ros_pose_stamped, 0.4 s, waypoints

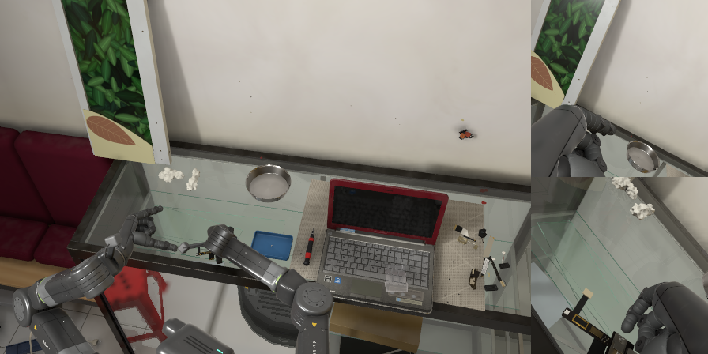R 565 148 -3, 0 0 -100, 93 38 0, 18, tips 17 24 106, 17 70 108, 6 44 66, -10 41 59, -22 41 53. L 387 190 346, 55 -70 -45, -82 -57 -10, 72, tips 15 12 123, 16 -105 124, 6 -44 74, -10 -40 67, -21 -39 59. Camera -336 -265 1422, 64 18 -75, 21 -98 -5
right_pose: {position: {x: 0.5646, y: 0.1476, z: -0.0032}, orientation: {x: -0.558, y: -0.830, z: -0.001, w: 0.002}}
right_gripper: {position: 0.0183}
right_thumb: {thumb_x: 0.0173, thumb_y: 0.0240, thumb_z: 0.1065}
right_index: {index_x: 0.0168, index_y: 0.0702, index_z: 0.1081}
right_middle: {middle_x: 0.0064, middle_y: 0.0443, middle_z: 0.0665}
right_ring: {ring_x: -0.0097, ring_y: 0.0412, ring_z: 0.0591}
right_little: {little_x: -0.0215, little_y: 0.0410, little_z: 0.0535}
left_pose: {position: {x: 0.3870, y: 0.1902, z: 0.3457}, orientation: {x: 0.743, y: -0.417, z: 0.483, w: 0.203}}
left_gripper: {position: 0.0718}
left_thumb: {thumb_x: 0.0151, thumb_y: 0.0123, thumb_z: 0.1230}
left_index: {index_x: 0.0156, index_y: -0.1055, index_z: 0.1238}
left_middle: {middle_x: 0.0059, middle_y: -0.0435, middle_z: 0.0742}
left_ring: {ring_x: -0.0101, ring_y: -0.0402, ring_z: 0.0665}
left_little: {little_x: -0.0214, little_y: -0.0387, little_z: 0.0595}

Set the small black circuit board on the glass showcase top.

right_pose: {position: {x: 0.5522, y: 0.1232, z: 0.0498}, orientation: {x: -0.547, y: -0.835, z: -0.054, w: 0.001}}
right_gripper: {position: 0.0190}
right_thumb: {thumb_x: 0.0173, thumb_y: 0.0239, thumb_z: 0.1065}
right_index: {index_x: 0.0164, index_y: 0.0714, index_z: 0.1088}
right_middle: {middle_x: 0.0064, middle_y: 0.0438, middle_z: 0.0700}
right_ring: {ring_x: -0.0097, ring_y: 0.0407, ring_z: 0.0621}
right_little: {little_x: -0.0215, little_y: 0.0410, little_z: 0.0555}
left_pose: {position: {x: 0.3873, y: 0.1902, z: 0.3457}, orientation: {x: 0.743, y: -0.417, z: 0.483, w: 0.203}}
left_gripper: {position: 0.0519}
left_thumb: {thumb_x: 0.0152, thumb_y: -0.0023, thumb_z: 0.1242}
left_index: {index_x: 0.0151, index_y: -0.0904, index_z: 0.1231}
left_middle: {middle_x: 0.0059, middle_y: -0.0433, middle_z: 0.0757}
left_ring: {ring_x: -0.0102, ring_y: -0.0403, ring_z: 0.0670}
left_little: {little_x: -0.0209, little_y: -0.0386, little_z: 0.0603}
